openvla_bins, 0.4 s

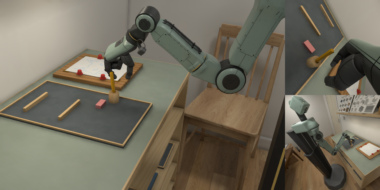R -82 -74 1259, 11 72 69, -98 -3 18, 18, tips 19 30 148, 20 82 150, 8 52 89, -13 48 79. Camera 616, 6 -89 -46

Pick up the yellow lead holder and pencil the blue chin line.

128 130 129 129 129 128 39 128 128 128 128 128 128 128 128 128 128 128 128
